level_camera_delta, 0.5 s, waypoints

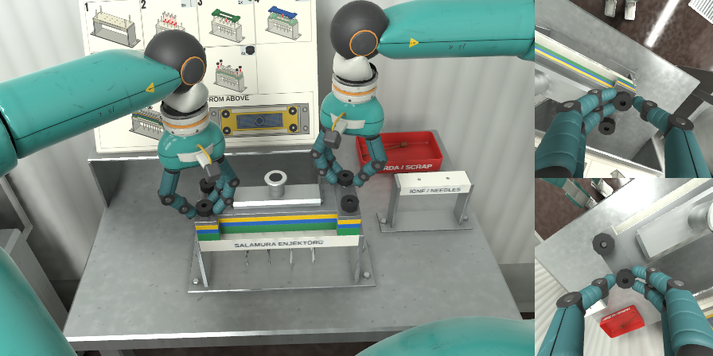R 98 501 565, -1 100 0, -90 0 44, 20, tips 0 -19 146, 12 19 147, -12 18 147. L -121 502 509, 0 100 0, -90 0 -43, 21, tips 0 20 145, 12 -18 146, -12 -18 147. Base. Camera 692, -3 66 75, 100 5 0

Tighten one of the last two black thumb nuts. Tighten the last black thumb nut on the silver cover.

R499500499499584499482t500522489i500484494m500483493 L500501501500584500481t500484494i500513496m500512496 B500500500
